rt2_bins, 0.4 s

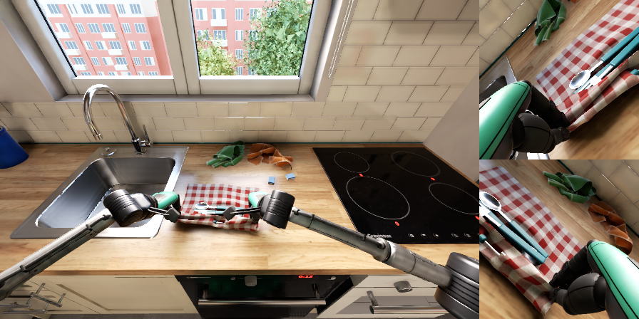R 418 -45 200, 1 4 -100, 99 14 1, 0, tips 13 40 124, 20 50 126, 3 49 126, -13 47 121, -28 49 110. L 427 211 189, 1 -3 -100, -98 21 -1, 0, tips 14 -41 125, 21 -52 126, 5 -51 126, -12 -47 122, -28 -49 110. Base. Head 0 39. Camera 90 0 713, 77 0 -64, 0 -100 0

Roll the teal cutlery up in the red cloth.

0 129 123 128 128 128 128 254 128 128 128 128 128 128 128 128 128 128 128 128 128 128 128 129 133 129 128 128 128 254 128 128 128 128 128 128 128 128 128 128 128 128 128 128 128 128 128 128 128 128
